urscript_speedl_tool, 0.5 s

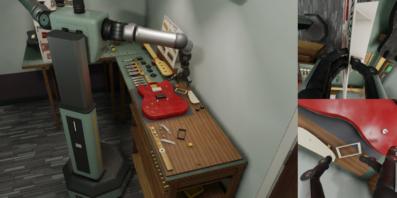R 274 1036 1633, -1 100 0, -82 -1 58, 69, tips 0 -50 145, 23 101 131, 0 37 138, -23 102 129. L -652 721 1980, -3 100 7, -42 -8 90, 0, tips 0 9 144, 23 -6 146, 0 -6 146, -23 -6 146. Base. Camera 1122, 1 59 81, 100 -2 0

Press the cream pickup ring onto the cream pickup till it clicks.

speedl(in_tool([-0.009, 0.006, 0.030, 0.00, -0.03, 1.77]), a=5) # right
rq_move(151) # right
set_thumb([0.000, 0.018, -0.022]) # right
set_index([0.000, 0.000, 0.000]) # right
set_middle([0.000, -0.008, -0.010]) # right
set_ring([0.000, 0.000, 0.000]) # right
speedl(in_tool([0.000, 0.000, 0.000, 0.00, 0.00, 0.00]), a=5) # left
rq_move(255) # left
set_thumb([0.000, 0.000, 0.000]) # left
set_index([0.000, 0.000, 0.000]) # left
set_middle([0.000, 0.000, 0.000]) # left
set_ring([0.000, 0.000, 0.000]) # left
set_base([0.000, 0.000, 0.000])
